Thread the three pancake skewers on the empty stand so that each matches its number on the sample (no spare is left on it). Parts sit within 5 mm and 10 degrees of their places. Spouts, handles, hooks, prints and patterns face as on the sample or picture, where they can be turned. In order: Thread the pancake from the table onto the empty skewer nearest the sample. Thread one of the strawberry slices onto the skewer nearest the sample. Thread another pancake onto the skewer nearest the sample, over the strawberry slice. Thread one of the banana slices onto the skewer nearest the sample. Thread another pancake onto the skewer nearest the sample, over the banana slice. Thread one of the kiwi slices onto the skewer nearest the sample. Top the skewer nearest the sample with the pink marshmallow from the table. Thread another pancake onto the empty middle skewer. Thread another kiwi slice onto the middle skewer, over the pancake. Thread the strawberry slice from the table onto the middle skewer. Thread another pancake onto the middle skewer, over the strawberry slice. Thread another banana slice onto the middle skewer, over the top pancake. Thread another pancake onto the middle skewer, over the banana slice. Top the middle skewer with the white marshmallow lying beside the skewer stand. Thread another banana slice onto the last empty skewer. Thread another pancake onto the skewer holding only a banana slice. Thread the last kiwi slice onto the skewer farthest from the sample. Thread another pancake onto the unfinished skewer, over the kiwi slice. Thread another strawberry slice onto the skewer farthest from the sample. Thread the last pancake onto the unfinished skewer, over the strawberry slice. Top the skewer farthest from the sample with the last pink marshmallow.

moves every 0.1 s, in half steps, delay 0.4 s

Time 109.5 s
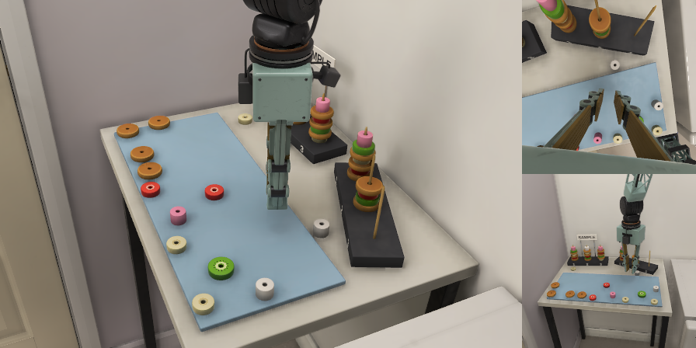C536 R507642439502600501502501400034e464460387

R410514469
R427512474
R445508481
R470504488
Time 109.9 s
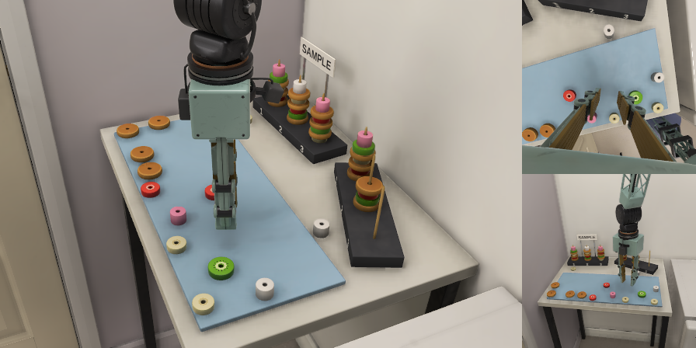C536 R487645432502600501500501400044e454455389

R488502495
R497502499
hold
hold
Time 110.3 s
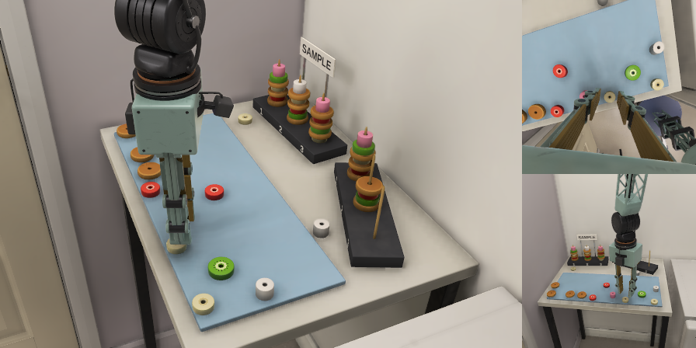C536 R470648427502600501500501400044e447453391

hold
R500514500
R500528500
R501536502
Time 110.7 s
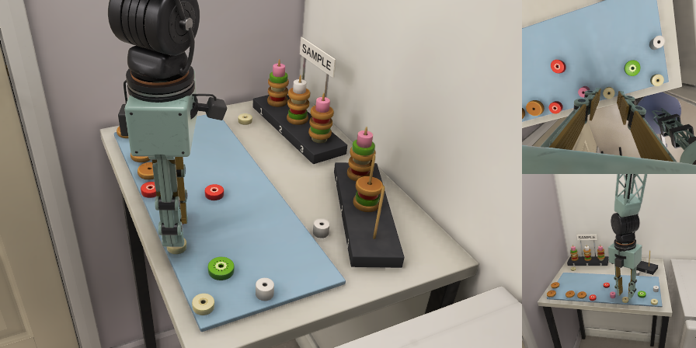C536 R469648426500600500500500400044e447453391

R500532500500500500487
R500520500
R501508502
R500500500
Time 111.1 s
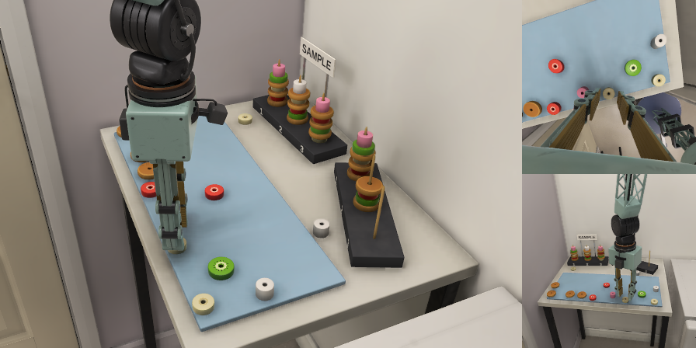C536 R469651426500600500500500400044e448455393

hold
hold
hold
hold
